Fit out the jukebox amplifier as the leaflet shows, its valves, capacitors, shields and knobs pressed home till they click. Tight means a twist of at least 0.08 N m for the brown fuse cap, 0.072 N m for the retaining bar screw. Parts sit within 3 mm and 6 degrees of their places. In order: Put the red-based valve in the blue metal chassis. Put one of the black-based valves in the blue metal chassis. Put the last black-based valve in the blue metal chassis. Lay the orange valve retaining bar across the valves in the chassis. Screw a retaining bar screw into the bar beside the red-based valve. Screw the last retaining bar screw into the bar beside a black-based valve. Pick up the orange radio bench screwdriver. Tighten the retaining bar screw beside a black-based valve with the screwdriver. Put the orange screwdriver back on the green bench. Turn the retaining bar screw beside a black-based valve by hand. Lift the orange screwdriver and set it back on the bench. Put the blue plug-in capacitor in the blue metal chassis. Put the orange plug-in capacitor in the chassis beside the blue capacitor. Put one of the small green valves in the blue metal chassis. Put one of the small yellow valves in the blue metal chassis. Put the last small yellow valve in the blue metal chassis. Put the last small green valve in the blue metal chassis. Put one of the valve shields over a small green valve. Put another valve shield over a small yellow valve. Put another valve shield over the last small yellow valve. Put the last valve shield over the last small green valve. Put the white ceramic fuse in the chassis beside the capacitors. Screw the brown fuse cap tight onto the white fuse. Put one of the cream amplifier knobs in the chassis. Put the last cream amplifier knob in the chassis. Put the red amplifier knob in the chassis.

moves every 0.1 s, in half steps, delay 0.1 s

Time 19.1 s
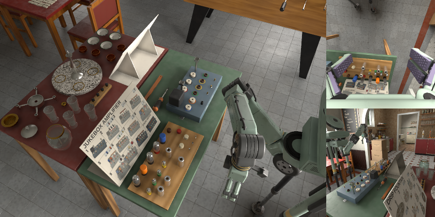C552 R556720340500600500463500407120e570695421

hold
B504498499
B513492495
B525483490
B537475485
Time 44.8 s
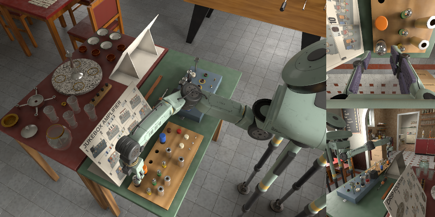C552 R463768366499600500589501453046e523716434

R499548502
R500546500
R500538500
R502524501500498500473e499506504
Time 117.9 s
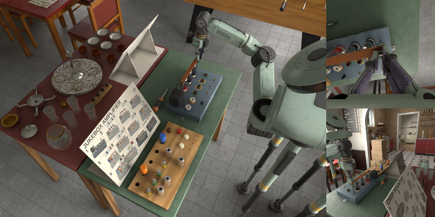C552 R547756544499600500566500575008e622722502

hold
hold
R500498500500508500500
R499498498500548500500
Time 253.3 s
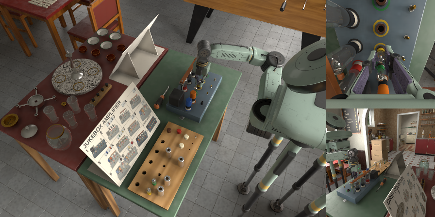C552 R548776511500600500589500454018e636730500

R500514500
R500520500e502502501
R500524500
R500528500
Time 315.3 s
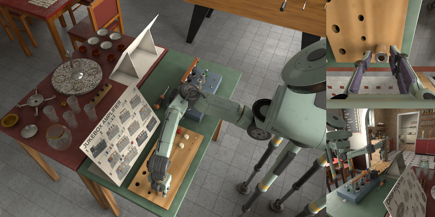C552 R491783355500600500589500454038e522724440

hold
hold
hold
R506480516e508482515
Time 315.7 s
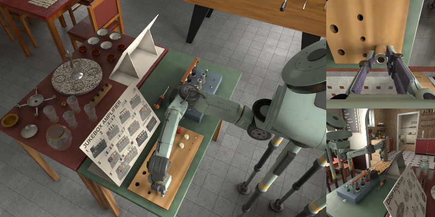C552 R491783355500600500589500454027e522724440

R514458537e519470535
R527426566500498500500e534462562
R538406594e549458583
R549398614501496498500e566456598
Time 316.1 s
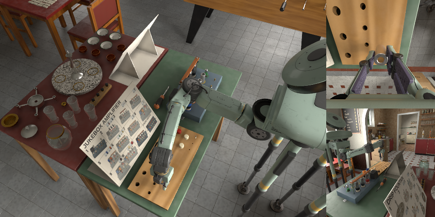C552 R495771366499600500589501454026e530716453

R555408622e575466600
R555440622502496499500e576488597
R558468625503494497500e580506598
R558488625501492496500e587520596
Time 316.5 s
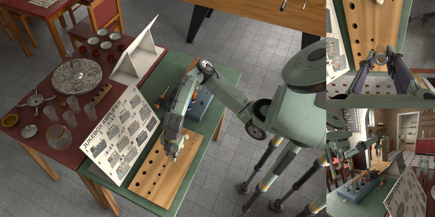C552 R507755392498600499590502457026e547712475

R558498625501492498500e594530593
R557500620502492499500e606522582
R561500623502492499500e625508573
R560500625501492496500e643496561
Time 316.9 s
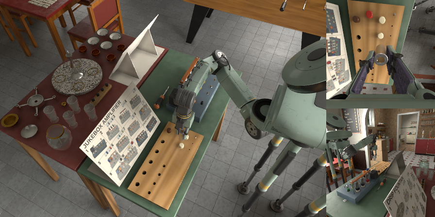C552 R520754418498600500593501463026e571717494

R560500625501490496500e646500548
R555500620501488498500e643500530
R555502622501488498500e649492516
R554500624502488499500e641494503
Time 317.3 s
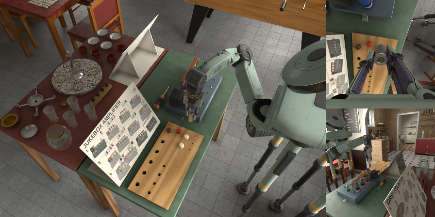C552 R533754445499600499595501470026e604717501

R554500625502490501500e631498492
R551500629502490501500e622494481
R549500628502490499500e600500478
R545500627502492499500e582496475
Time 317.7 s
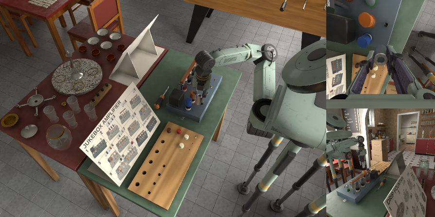C552 R544754472499600499598501478026e630717498

R544500631501494498500e564504481
R541500628500494500500e547494480
R534502628502494501500e534492483
R531500632504494501500e514502496
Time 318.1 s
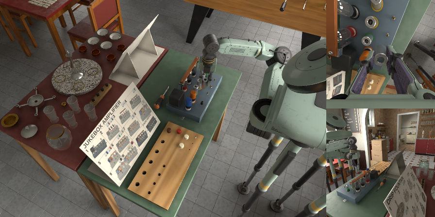C552 R554754500499600498599500483026e641717494

R527500632e498512506
R520504620502498499500e487514511
R515510606502498499500e480512513
R510512576e485508508
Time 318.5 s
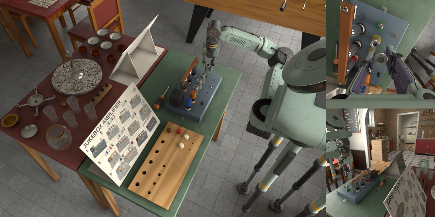C552 R559755527500600499599500486026e640719496

R505512547
R500508523
R498504508502498501500
hold
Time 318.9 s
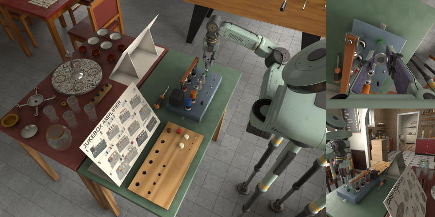C552 R561757536500600500599500486026e638721497

R500500500500500500500
R500502500
R499514498
R499528498e507498496
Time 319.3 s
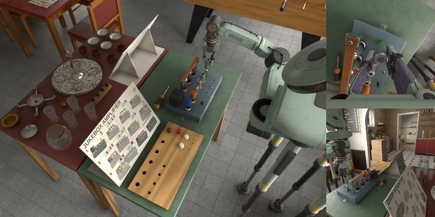C552 R560758536499600500599501487026e638721497

R501536498e510488493
R500536500e509496496
R500538500e506512502
R500542500500502500500e505520504
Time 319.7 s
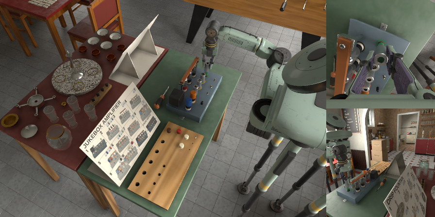C552 R560766536500600500599500487026e640721496

R500536500500516500500e506514502
R500528500500530500500e504504499
R498516499500536500500
R498506499500536500500
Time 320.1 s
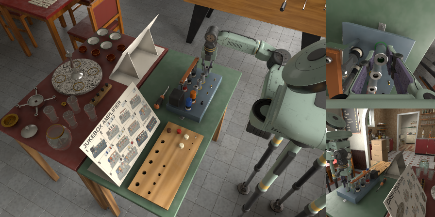C552 R560773536500600500595500468026e641723496

R500500500500536500500
R501500498500536500500
R502500499500536500500e503490497
R502502501500536500500
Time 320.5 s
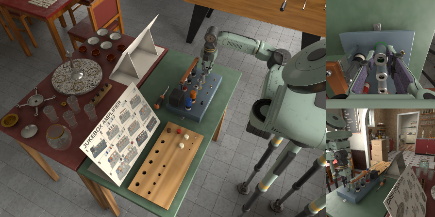C552 R560773536500600500583500444026e641722496

R501502502500536500500
R499502502500536500500
R500502500500522500500
R500504500e501494498
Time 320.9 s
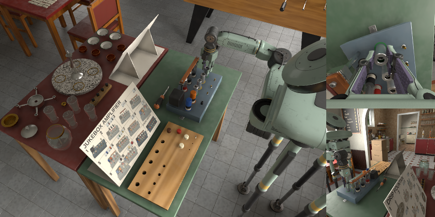C552 R560773536500600500567500426026e641721496

R500502500
hold
hold
R500508500
R500516500
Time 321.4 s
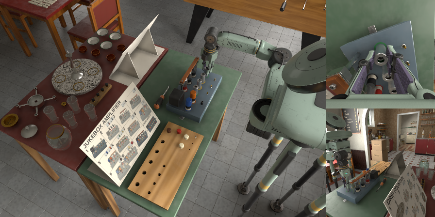C552 R560774536500600500567500426026e641721496

R500520500
R500528500
hold
hold
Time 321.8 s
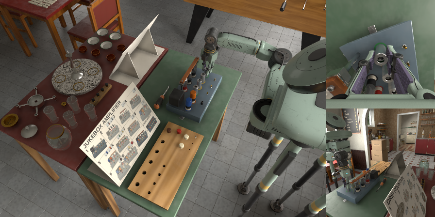C552 R560775536500600501567501426027e641722496

R500514500
R500508500
R500506500
hold
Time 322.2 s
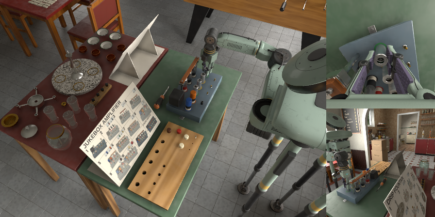C552 R560775536500600501567501426026e641722496

hold
R500504500500500500512
hold
hold
hold
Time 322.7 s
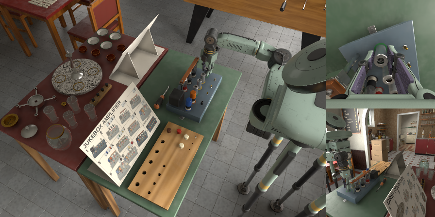C552 R560776536500600501567501426038e641722496

hold
hold
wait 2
R500486500
R500470500e495482496
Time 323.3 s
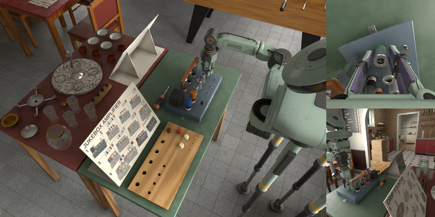C552 R560775536500600500567500426039e641722496

R500448500e493470494
R499434496e492466491
R496444478498498499500e496472491
R490464456498496499479e503478490
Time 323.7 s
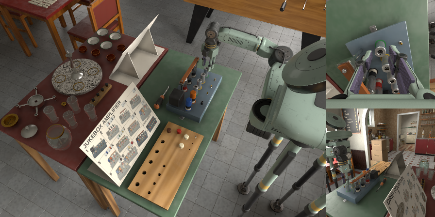C552 R560763534500600500568500426039e640715494

R483484422500496500500e512484489
R477494392500494500500e514484487
R472500371500492500500e509484490
R471502367498488499500e500482492
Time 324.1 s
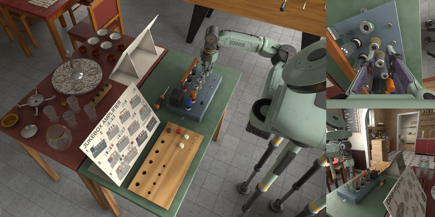C552 R555761512500600501571501430017e643711491

R471502367498486499500e489496503
R470500363498484499500e474516518
R470500365498482499500e463510521
R470502365498482501500e452490514
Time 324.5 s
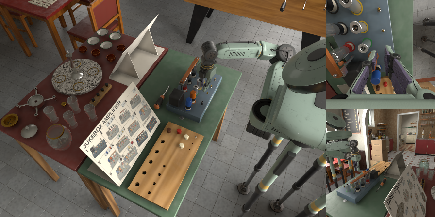C552 R549761483500600501579501439018e638711493

R469510367498484501500e435504523
R469524362496484499500e415512530
R467554366496486499500e395524533
R469578367498488499500e379530530
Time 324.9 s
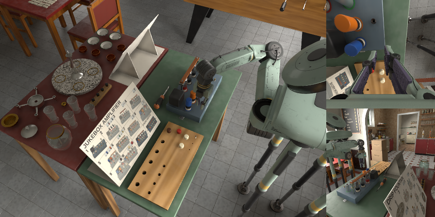C552 R542767454500600501585500448018e620712499

R473586376498490501500e375520514
R477580392498492501500e384504500
R483556422498494501500e412500494
R490536449
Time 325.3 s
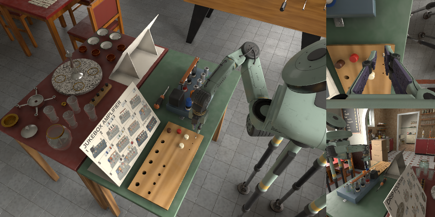C552 R537783431501600501588500453018e595714499

R494518476
hold
hold
R498500499
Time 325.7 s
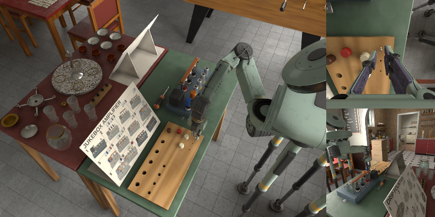C552 R537785428500600500588500453018e592714499

R498502499
R500514500
R500524500
R499524498
R499516498
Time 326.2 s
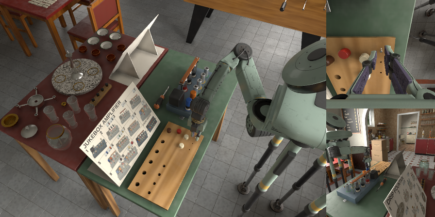C552 R536789428500600500589500453018e590716500

R500508500
hold
hold
R500500500500500500482
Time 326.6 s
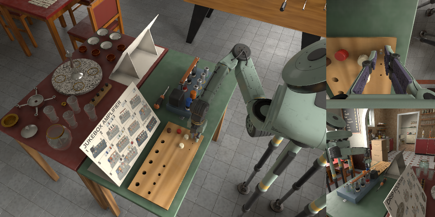C552 R536790428500600500588500453018e590716500

hold
hold
hold
hold
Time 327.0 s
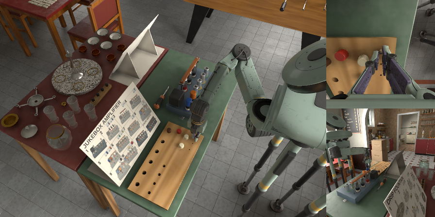C552 R536790428500600500589500453006e590716500

hold
hold
hold
hold
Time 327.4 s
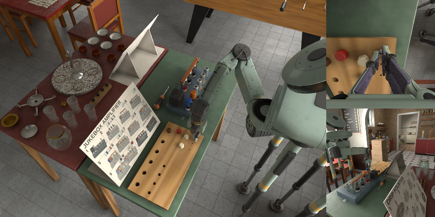C552 R536790428500600500589500453005e590716500

hold
R500490500
R500476500
R500454500e505508504
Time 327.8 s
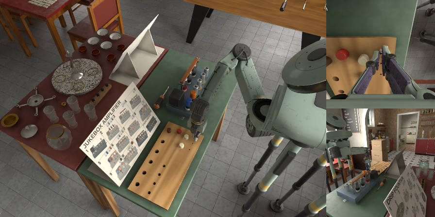C552 R536788428500600500588500453005e591716500

R501438504e509514507
R507432525
R512436551
R520456585e590514513
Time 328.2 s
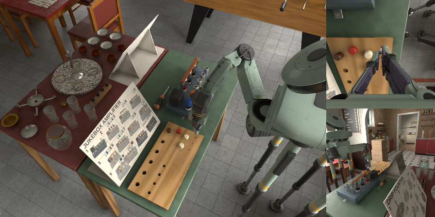C552 R538774434500600500588500453005e598718501

R526474612e616516508
R532488630e624526502
R531498632e609538498
R528502622e590530492
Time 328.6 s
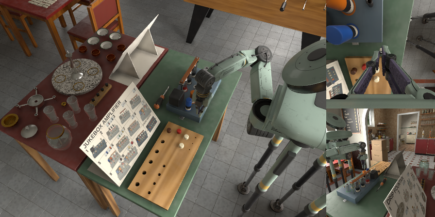C552 R544770460499600499588500453005e623724502

R526504607e575510486
R520506576
R512508547
R506506524
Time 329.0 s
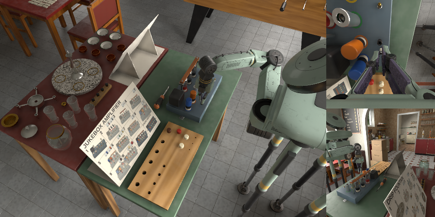C552 R548771477500600499589500453005e634727500

hold
R500500500
hold
hold
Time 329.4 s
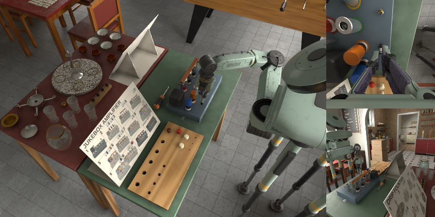C552 R548771478500600500589500453005e634728500

hold
R500502500
R500504500
R500508500
R500510500
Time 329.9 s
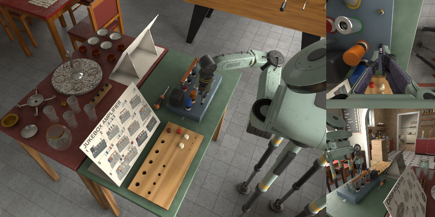C552 R548772478500600500589500453005e635728500

R500510500
R500510500
R500512500
R500512500
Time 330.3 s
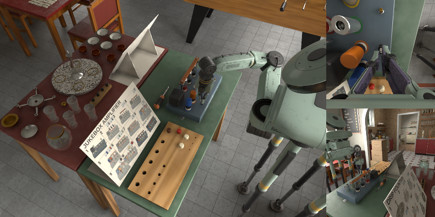C552 R548775478500600500589500453005e635730500

R500512500
R500510500
R500510500
R500512500e502498499
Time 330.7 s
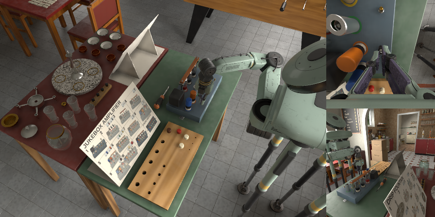C552 R548777478500600500589500453005e635731500

R500512500
R500500500
R500498500
hold
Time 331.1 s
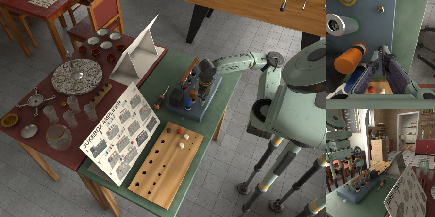C552 R548778478500600500589500453005e635730500

hold
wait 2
R500500500500500500510
R500498500
hold
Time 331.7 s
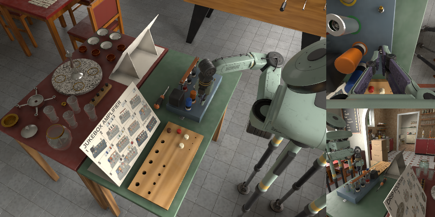C552 R548778478500600500589500453008e635730500

hold
hold
hold
R499500498
R498500491
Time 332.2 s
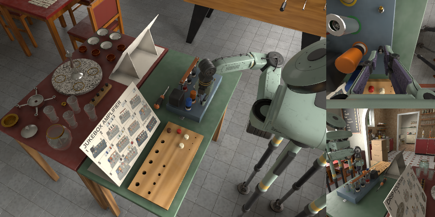C552 R548777478500600500588500453016e635730500

R495502465
R489504437500500500520
R474508407
R458512390e404472514
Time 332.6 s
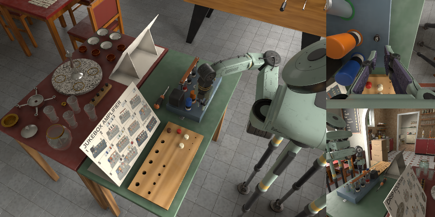C552 R545778465500600500588500453024e627728502

R434514388e374466512
R414514399e349468498
R392514419e345480489
R379512443e357490478
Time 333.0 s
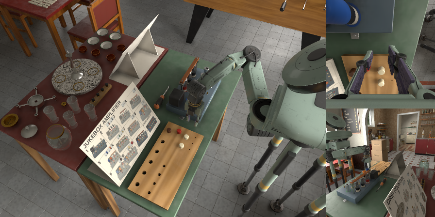C552 R527781444501600501589500454036e595722502

R382508469e383500473
R390506485e406504473
R418504497
R449502504
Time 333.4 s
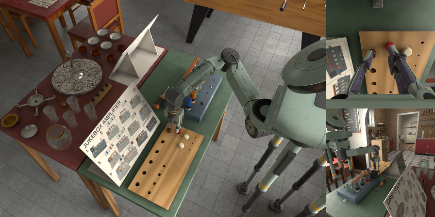C552 R505783439501600500589499453036e574722497

R477500506
R493500502
hold
hold
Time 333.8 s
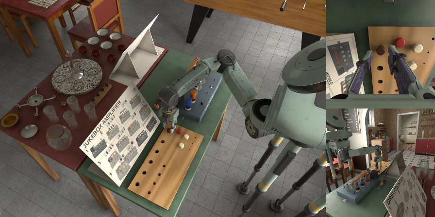C552 R502783439500600500589500453036e572722496

R499516502
R498530501
R498530501
R500520500499500502474
